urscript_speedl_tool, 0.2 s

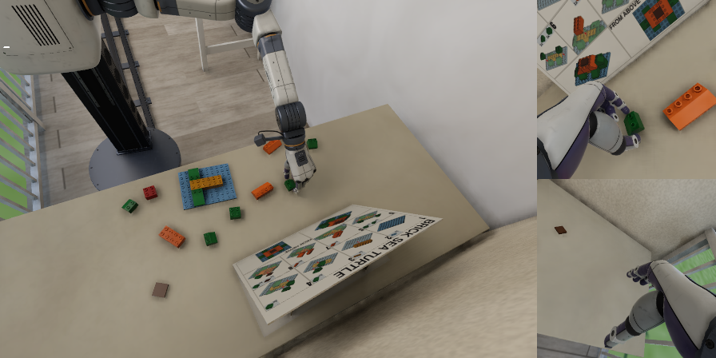R -504 494 204, 0 100 0, 28 0 -96, 96, tips 15 -12 123, 21 106 124, 4 106 125, -13 107 122, -28 104 102. L 154 715 368, 0 100 0, -47 0 88, 23, tips 15 -20 125, 15 -72 126, 6 -44 74, -10 -41 66, -21 -39 60. Base. Camera 738, 10 88 46, 99 -11 0

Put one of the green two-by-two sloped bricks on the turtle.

speedl(in_tool([0.000, 0.000, 0.000, 0.00, 0.00, 0.00]), a=5) # right
rq_move(0) # right
set_thumb([0.000, 0.000, 0.000]) # right
set_index([0.000, 0.000, 0.000]) # right
set_middle([0.000, 0.000, 0.000]) # right
set_ring([0.000, 0.000, 0.000]) # right
set_little([0.000, 0.000, 0.000]) # right
speedl(in_tool([0.000, 0.000, 0.000, 0.00, 0.00, 0.00]), a=5) # left
rq_move(212) # left
set_thumb([0.000, -0.015, 0.000]) # left
set_index([0.001, 0.014, 0.000]) # left
set_middle([0.000, 0.000, 0.000]) # left
set_ring([0.000, 0.000, 0.000]) # left
set_little([0.000, 0.000, 0.000]) # left
set_base([0.000, 0.000, 0.00])
